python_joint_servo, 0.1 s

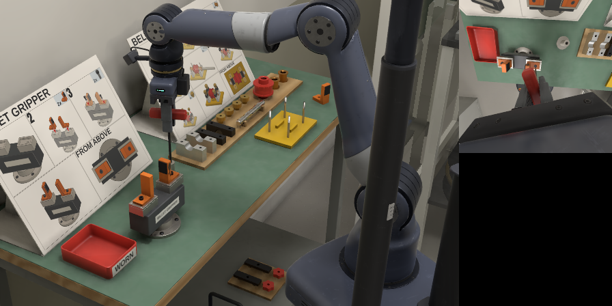R joints -33 29 67 0 85 165, 462 261 1134, -1 0 -100, 74 -68 0, 17. Torso joints 530. Base. Camera -770 936 1934, 70 -47 -53, -56 -83 1
arm.servo_j([-0.573, 0.499, 1.167, 0.003, 1.480, 2.888])
arm.gripper.move(0.017)
torso.move(0.530)
base.move(0.000, 0.000, 0.000)

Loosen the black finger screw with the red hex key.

arm.servo_j([-0.572, 0.498, 1.173, 0.004, 1.471, 2.874])
arm.gripper.move(0.000)
